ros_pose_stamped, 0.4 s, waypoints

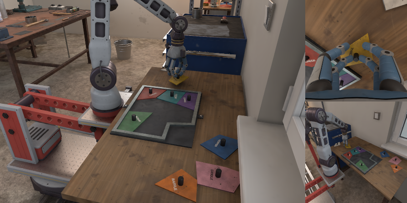R 653 139 854, 0 1 -100, 65 76 0, 29, tips 18 -23 147, 18 23 147, -18 14 145, -18 -15 145. Base. Camera 838 -994 1352, -23 83 -50, 97 26 0
pose: {position: {x: 0.6530, y: 0.1391, z: 0.8537}, orientation: {x: -0.350, y: -0.937, z: -0.003, w: 0.001}}
gripper: {position: 0.0295}
thumb: {thumb_x: 0.0184, thumb_y: -0.0228, thumb_z: 0.1469}
index: {index_x: 0.0184, index_y: 0.0227, index_z: 0.1468}
middle: {middle_x: -0.0184, middle_y: 0.0135, middle_z: 0.1450}
ring: {ring_x: -0.0184, ring_y: -0.0146, ring_z: 0.1451}
base: {forward: 0.0000, left: 0.0000, turn_left: 0.000}

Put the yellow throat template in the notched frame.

pose: {position: {x: 0.6503, y: -0.0019, z: 0.8744}, orientation: {x: -0.506, y: -0.862, z: 0.001, w: 0.000}}
gripper: {position: 0.0296}
thumb: {thumb_x: 0.0184, thumb_y: -0.0233, thumb_z: 0.1467}
index: {index_x: 0.0184, index_y: 0.0221, index_z: 0.1467}
middle: {middle_x: -0.0184, middle_y: 0.0070, middle_z: 0.1423}
ring: {ring_x: -0.0184, ring_y: -0.0081, ring_z: 0.1429}
base: {forward: 0.0000, left: 0.0002, turn_left: 0.000}
